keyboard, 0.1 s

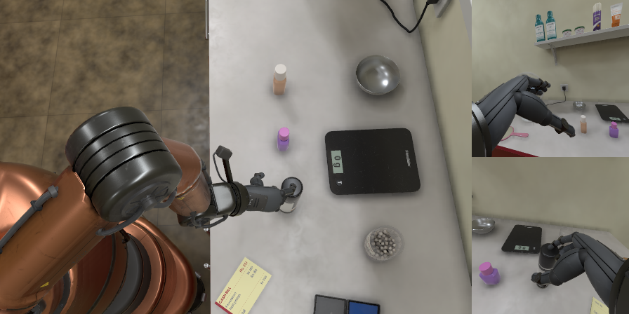R 40 842 236, 27 78 57, 92 -3 -39, 37, tips 13 5 104, 15 74 105, 6 37 62, -8 34 55. L -269 638 617, 70 56 -45, -70 43 -57, 81, tips 13 10 103, 18 -89 104, 3 -89 105, -11 -90 102. Camera 1016, -5 94 33, 100 5 0

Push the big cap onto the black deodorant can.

R> r6 x1
